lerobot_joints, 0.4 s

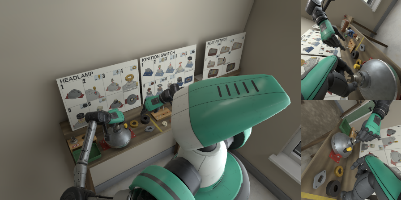R joints 56 82 -53 134 69 -49 -14, 447 -208 129, 38 -17 -91, 47 88 3, 44, tips 15 7 124, 15 87 125, 6 44 74, -10 40 66, -22 39 60. L joints 63 30 -54 97 85 -66 -64, 511 -26 125, 38 -22 -90, 31 94 -10, 8, tips 15 -30 124, 16 -61 125, 6 -45 63, -11 -42 56, -22 -42 51. Torso joints 254. Base. Camera -73 428 901, 49 -60 -63, -75 -66 5
{"right_j1.pos": 56.0, "right_j2.pos": 82.0, "right_j3.pos": -52.9, "right_j4.pos": 134.0, "right_j5.pos": 68.9, "right_j6.pos": -48.6, "right_j7.pos": -14.4, "right_grip.pos": 46, "right_thumb_x.pos": 15.3, "right_thumb_y.pos": 6.5, "right_thumb_z.pos": 124.0, "right_index_x.pos": 15.0, "right_index_y.pos": 86.8, "right_index_z.pos": 125.3, "right_middle_x.pos": 6.0, "right_middle_y.pos": 43.8, "right_middle_z.pos": 74.3, "right_ring_x.pos": -10.0, "right_ring_y.pos": 40.3, "right_ring_z.pos": 66.1, "right_little_x.pos": -21.7, "right_little_y.pos": 39.0, "right_little_z.pos": 59.7, "left_j1.pos": 62.9, "left_j2.pos": 30.1, "left_j3.pos": -53.5, "left_j4.pos": 97.5, "left_j5.pos": 84.8, "left_j6.pos": -65.8, "left_j7.pos": -63.8, "left_grip.pos": 8, "left_thumb_x.pos": 15.2, "left_thumb_y.pos": -30.1, "left_thumb_z.pos": 124.0, "left_index_x.pos": 16.3, "left_index_y.pos": -61.2, "left_index_z.pos": 125.3, "left_middle_x.pos": 6.4, "left_middle_y.pos": -44.9, "left_middle_z.pos": 62.9, "left_ring_x.pos": -10.5, "left_ring_y.pos": -42.2, "left_ring_z.pos": 56.0, "left_little_x.pos": -22.0, "left_little_y.pos": -41.6, "left_little_z.pos": 51.2, "t1.pos": 254.0, "forward.pos": 0.0, "left.pos": 0.0, "turn_left.pos": 0.0}

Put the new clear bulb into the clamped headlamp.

{"right_j1.pos": 56.1, "right_j2.pos": 82.0, "right_j3.pos": -52.9, "right_j4.pos": 134.0, "right_j5.pos": 68.9, "right_j6.pos": -48.6, "right_j7.pos": -14.3, "right_grip.pos": 46, "right_thumb_x.pos": 15.3, "right_thumb_y.pos": 6.5, "right_thumb_z.pos": 124.0, "right_index_x.pos": 15.0, "right_index_y.pos": 86.8, "right_index_z.pos": 125.2, "right_middle_x.pos": 6.0, "right_middle_y.pos": 43.8, "right_middle_z.pos": 74.4, "right_ring_x.pos": -10.1, "right_ring_y.pos": 40.4, "right_ring_z.pos": 65.5, "right_little_x.pos": -21.5, "right_little_y.pos": 39.0, "right_little_z.pos": 59.7, "left_j1.pos": 62.1, "left_j2.pos": 30.3, "left_j3.pos": -53.1, "left_j4.pos": 97.1, "left_j5.pos": 86.2, "left_j6.pos": -65.6, "left_j7.pos": -66.7, "left_grip.pos": 0, "left_thumb_x.pos": 18.1, "left_thumb_y.pos": -48.1, "left_thumb_z.pos": 118.0, "left_index_x.pos": 18.6, "left_index_y.pos": -44.5, "left_index_z.pos": 119.4, "left_middle_x.pos": 6.4, "left_middle_y.pos": -44.9, "left_middle_z.pos": 62.8, "left_ring_x.pos": -10.8, "left_ring_y.pos": -42.5, "left_ring_z.pos": 55.6, "left_little_x.pos": -21.3, "left_little_y.pos": -40.8, "left_little_z.pos": 51.4, "t1.pos": 254.0, "forward.pos": 0.0, "left.pos": 0.0, "turn_left.pos": 0.0}
